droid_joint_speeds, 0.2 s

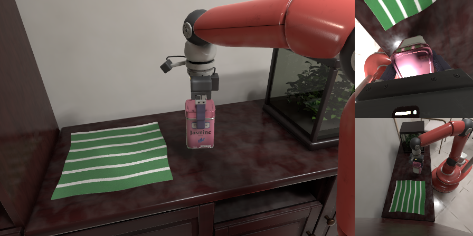R joints -1 5 -24 95 2 81 -55, 447 -155 708, 0 0 -100, 51 -86 0, 81. Torso joints 140. Camera 188 345 1030, 48 -72 -50, -85 -53 -4

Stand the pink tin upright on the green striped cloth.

[-0.12, 0.46, 0.15, -0.57, 0.16, 0.14, 0.27, 0.35, 0.000]
